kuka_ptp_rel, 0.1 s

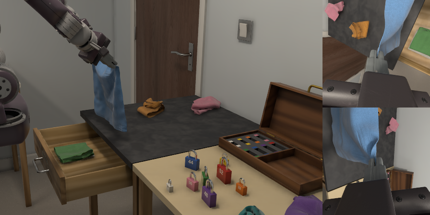R joints 1 -9 1 142 97 20 160, 423 -116 1112, 70 34 -63, 60 19 78, 2. L joints -16 -10 9 121 -8 28 -64, 423 99 1116, 52 -8 -85, -86 -9 -51, 2. Torso joints 675. Base. Camera -1 -1281 1363, 45 84 -31, 89 -46 2

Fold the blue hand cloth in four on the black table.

R: PTP_REL {A1 0.47, A2 -0.65, A3 0.81, A4 0.61, A5 -1.07, A6 0.38, A7 -0.20}
R: GRIP(5.3)
L: PTP_REL {A1 -0.97, A2 -0.27, A3 -0.49, A4 2.19, A5 -3.64, A6 -0.68, A7 2.73}
L: GRIP(0.2)
SET_torso({t1 1.3})
